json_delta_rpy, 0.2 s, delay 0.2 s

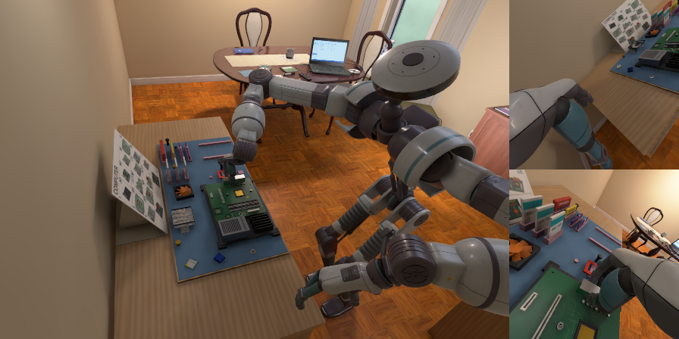R 618 -286 78, 0 6 -100, -3 -100 -6, 19, tips 22 43 153, 34 82 154, 10 83 154. L 558 415 236, -1 1 -100, -94 34 1, 119, tips 22 14 152, 30 -130 154, 6 -130 154. Base. Camera 918 674 949, -31 -72 -63, -94 33 9

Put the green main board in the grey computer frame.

{"right": {"position": {"x": 0.2, "y": 0.0, "z": -2.9}, "grip": 0.03}}
